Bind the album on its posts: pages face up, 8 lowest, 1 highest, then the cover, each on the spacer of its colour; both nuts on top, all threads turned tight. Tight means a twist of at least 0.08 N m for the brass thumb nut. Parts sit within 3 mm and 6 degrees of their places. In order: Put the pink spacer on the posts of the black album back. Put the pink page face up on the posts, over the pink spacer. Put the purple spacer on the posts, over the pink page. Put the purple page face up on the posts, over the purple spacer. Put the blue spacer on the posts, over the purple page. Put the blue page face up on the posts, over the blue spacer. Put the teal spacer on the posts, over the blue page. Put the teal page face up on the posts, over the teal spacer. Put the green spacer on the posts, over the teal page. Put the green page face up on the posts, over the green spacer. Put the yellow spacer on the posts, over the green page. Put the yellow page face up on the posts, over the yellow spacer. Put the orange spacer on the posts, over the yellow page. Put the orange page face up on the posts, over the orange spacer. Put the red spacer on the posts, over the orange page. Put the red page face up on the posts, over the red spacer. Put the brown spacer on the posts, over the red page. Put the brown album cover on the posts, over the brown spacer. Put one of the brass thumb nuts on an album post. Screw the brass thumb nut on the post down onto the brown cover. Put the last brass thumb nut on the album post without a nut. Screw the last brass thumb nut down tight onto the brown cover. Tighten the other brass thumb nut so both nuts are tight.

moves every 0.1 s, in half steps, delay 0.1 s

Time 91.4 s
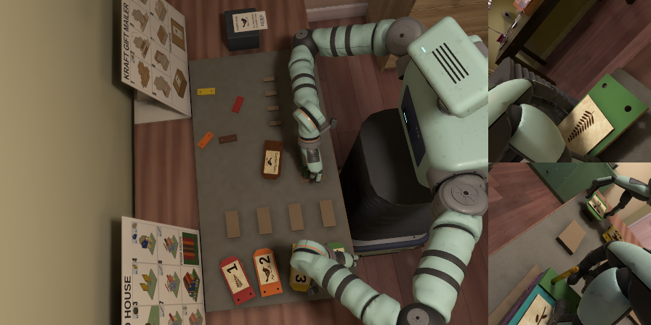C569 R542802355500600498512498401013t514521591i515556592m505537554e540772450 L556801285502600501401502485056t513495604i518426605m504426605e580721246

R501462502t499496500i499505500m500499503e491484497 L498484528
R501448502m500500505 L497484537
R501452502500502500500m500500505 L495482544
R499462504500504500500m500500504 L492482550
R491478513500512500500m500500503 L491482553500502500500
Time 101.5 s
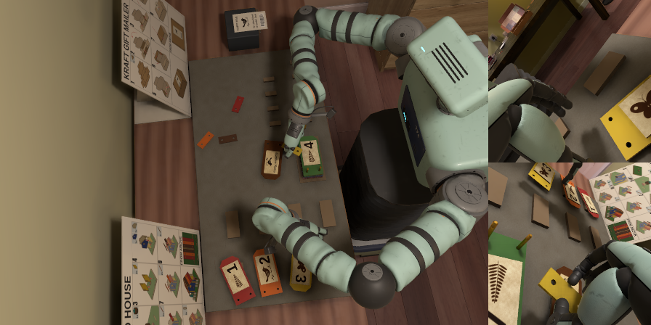C569 R528791368499600499457499410011t514522591i515555592m505538553e540762461 L533794301502600500400502507070t513502604i518419605m503420605e559718265

R557496447498438499500 L493522431498504501500
R544498459499452498500 L495516449498504501500
R532496474499468498500 L498510465
R519496486498482501500 L500504479498502501500
R510498493498490501500 L502500493
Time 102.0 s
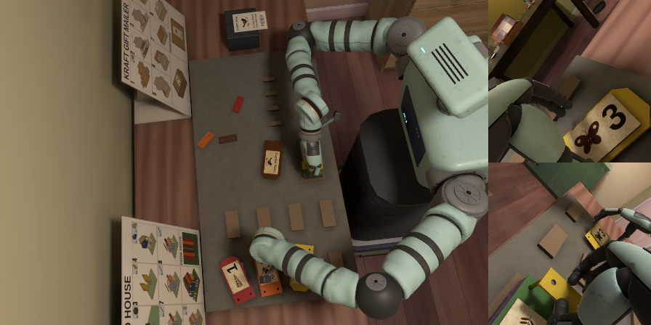C569 R541791355500600499507499400011t514522591i515555592m505538553e536763450 L531800284503600500401503511070t513502604i518419605m503420605e562720261

hold
L501496502
hold
hold
hold
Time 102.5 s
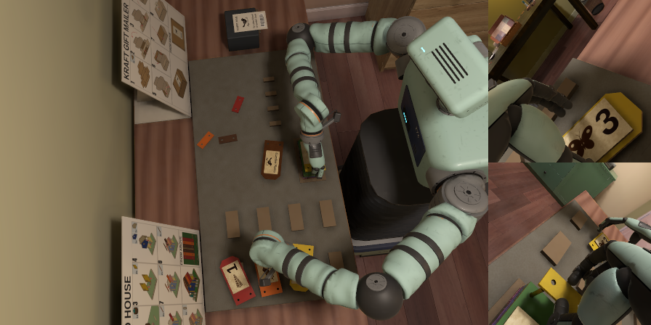C569 R542791354500600498511498401011t514522591i515555592m505538553e535764449 L531800283502600499401502512070t513502604i518419605m503420605e562720261

hold
R501498502
R497498505 L501496504
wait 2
L503498503
hold
L502498501
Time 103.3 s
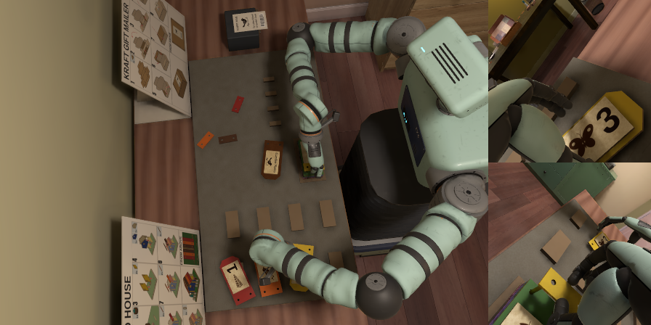C569 R542791355500600498511498401011t514522591i515555592m505538553e536764449 L531800284502600499401502512070t513502604i518419605m503420605e562720261

R502500501501500498500 L502502499
R504500501502500493500 L502508499
R504500501504498493500 L502512501501500502500
R504502501505498494500 L502514501
R504502499 L502512501
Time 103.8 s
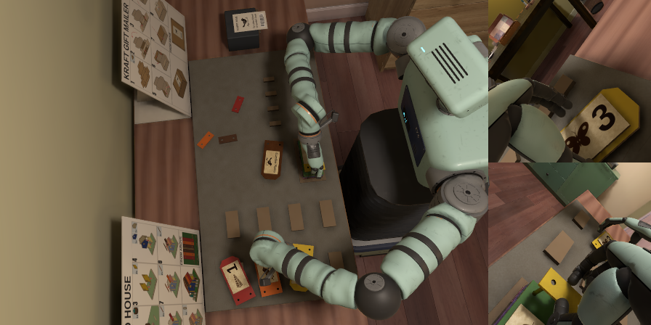C569 R542792355504600501512500401011t514522591i515555592m505538553e535763449 L531803284502600500401502512070t513502604i518419605m503420605e561721261

R504502501 L502510501
R502502501 L502506501
R502502501
R502504501
hold
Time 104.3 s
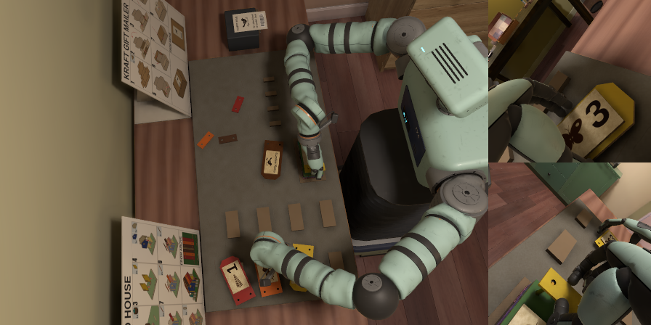C569 R543794354505600501512501401011t514522591i515555592m505538553e535764448 L531805284502600500401502512070t513502604i518419605m503420605e561723261

R501500502
hold
R502498501
hold
R502500501 Lt500496500i500504500m500503500
R502506501499500502500 L501498502t500494500i500506500m500505500
R502514501499500504500 Li500506500
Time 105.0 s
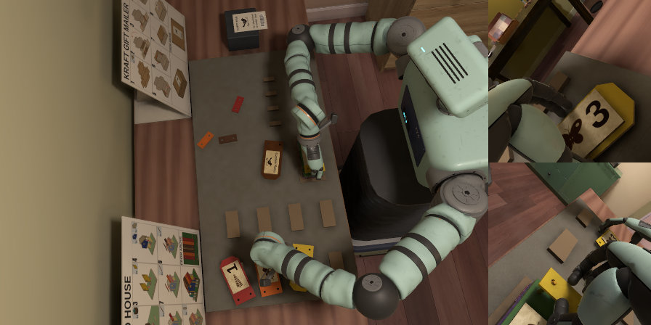C569 R543794354505600501512501401011t514522591i515555592m505538553e536765448 L531805284502600500401502512069t513501604i518420605m503420605e561723261

R502518501500500506500 Lt500495500i500506500m500505500
R502518501498500507500e511524501 Lt500495500i500506500m500505500
R502516501 Lt500499500i500501500m500505500
R501512502 Lt500497500i500502500m500500499
R501506502501500502500 Lt500492500i500504500m500500499
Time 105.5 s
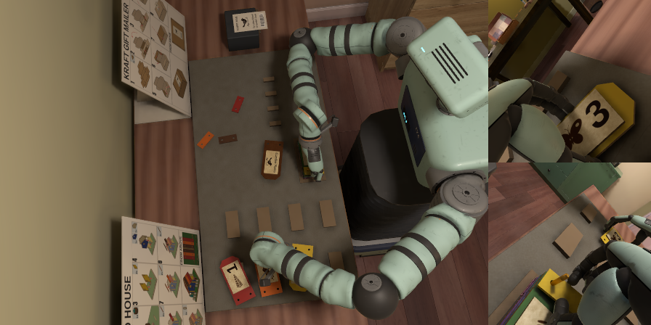C569 R542800354501600500512500401011t514522591i515555592m505538553e538769449 L530806284502600500401502512057t513497604i518427605m504427606e561723261

R502502501 Lt500490500i500506500m500501499
Lm500502500
Lm500504500
hold
hold
Rt499502499i500497499
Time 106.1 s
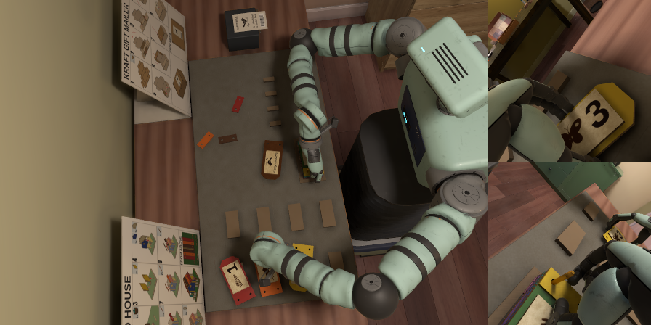C569 R542801354500600500512500401011t514522591i515555592m505538553e538770449 L530806284502600500401502512056t513495604i518427605m504427605e561723261

Rt500501500i500499500
Rt500499500i500501500
Rt500498500i500502500
R502490501t500497500i500503500
R502480501t499495500i499505500m500500501 L502496501
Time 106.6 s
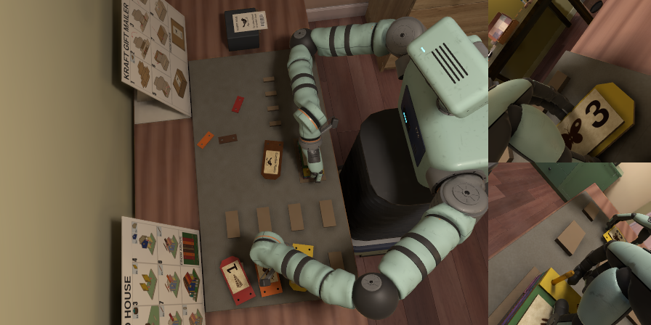C569 R542801354500600500512500401013t514521591i514556592m505538553e538770449 L530806284502600500401502512056t513495604i518427605m504427605e561723261

R502464501i499505500m500499504 L502490501
R502452501m500500505 L502484501
R499456502500502500500m500500505 L502476501
R495468504499506498500m500500505 L504468505500504500500
R481482508499516498500m500499504 L504470513500510500500
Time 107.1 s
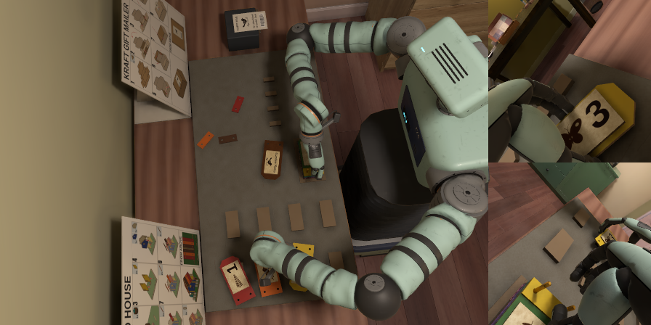C569 R542791355500600500510500401020t513517591i514561592m505537559e535763448 L531802284502600500401502512056t513495604i518427605m504427605e561722261

R467494514500528500500 L503476522500520500500
R448498522500542500500 L505478536500534500500
R433498527498554501500e510500526 L507478550500548500500
R422498532499564502500e509498522 L509476564500560500500
R416498534501570502500e505492517 L512476572500568500500
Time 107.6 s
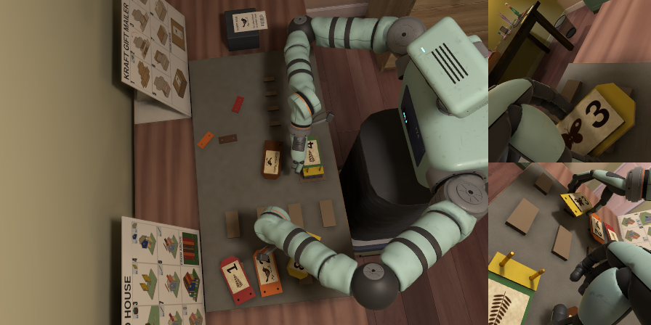C569 R528790360501600499473500404020t513517591i514561592m505536562e536761454 L531796293501600499410501543056t513495604i518427605m504427605e559716265

R414496535501572502500e500490508 L512476574500572500500
R412496533501572502500 L510476574499572498500
R412500533501572502500 L510478574499572498500
R412502533501572502500 L510478574500574500500
R414508533501572502500 L512482574502574499500
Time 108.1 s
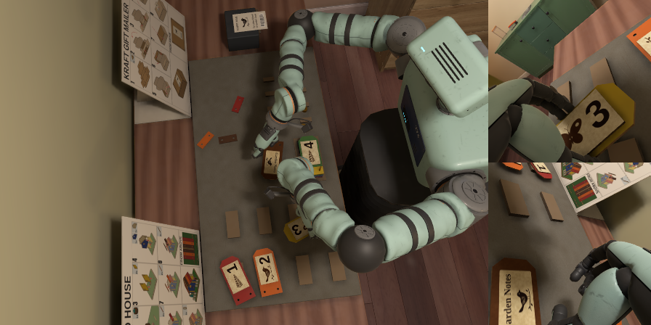C569 R504791369501600499419500442020t513517591i514561592m505536562e536758456 L534791313501600498458502591056t513495604i518427605m504427605e552707282

R414512533501572504500 L512486574502572499500
R411520531501572504500 L512492574500572500500
R413524531501572502500 L512496574500574500500
R414530533502572501500 L510496574502574499500
R415530530503570503500 L510496574502572499500
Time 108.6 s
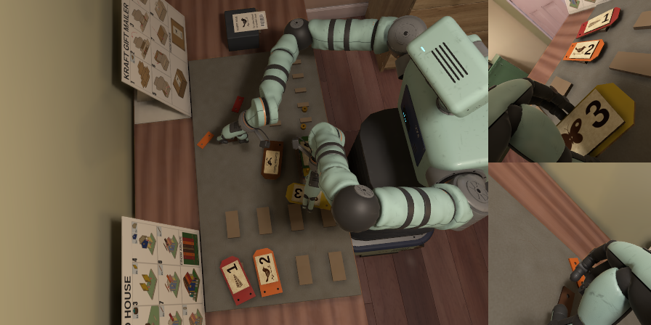C569 R479796378500600499400500506020t513517591i514561592m505536562e533757447 L536789334500600497528503596056t513495604i518427605m504427605e550701300

R422528526501566504500 L512496574502572499500t501491500m500503500
R430526526501558502500 L512496572502572501500
R448520520502546501500 L512496572502574501500
R464512513503532503500 L512498572502572499500
R481506506501518504500 L510498568502566499500
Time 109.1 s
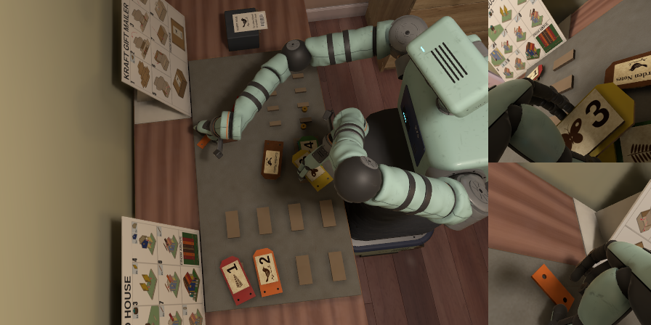C569 R460804385500600500417500556020t513517591i514561592m505536562e530758429 L539788355498600498584502555056t513495604i518427605m504427605e551696313

R492500502501508502500 L508496560502560499500
L506496546502546501500
L505496530502532501500
L503496518502518499500
L500498508502508499500
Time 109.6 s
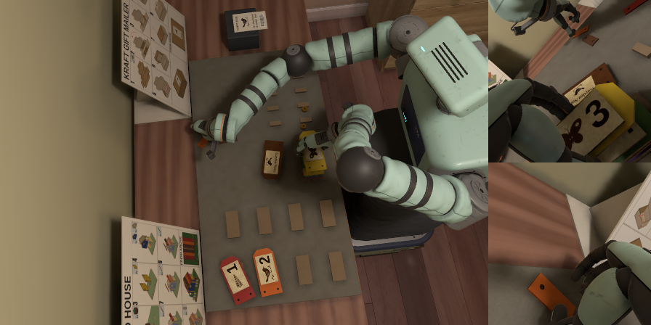C569 R458805386499600501421499561020t513517591i514561592m505536562e530757424 L541788368498600500599502513056t513495604i518427605m504427605e552695318

L501498502
hold
L502496499500500500500
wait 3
L501498498
R504496499
L503498497
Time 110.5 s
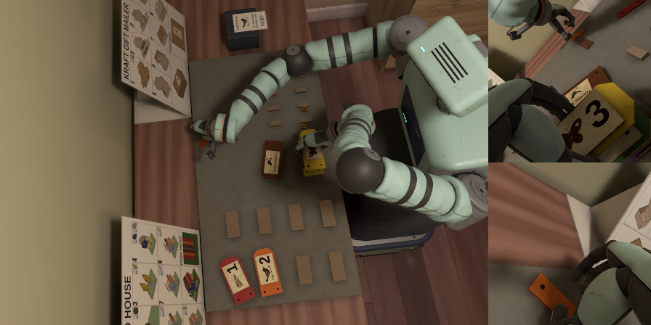C569 R458805386499600501421499561020t513517591i514561592m505536562e530757425 L540788368498600500599502511056t513495604i518427605m504427605e552695318

hold
hold
hold
R504502499 L502504499
R504508499 L502510499502500499500
R502512501 L502508499
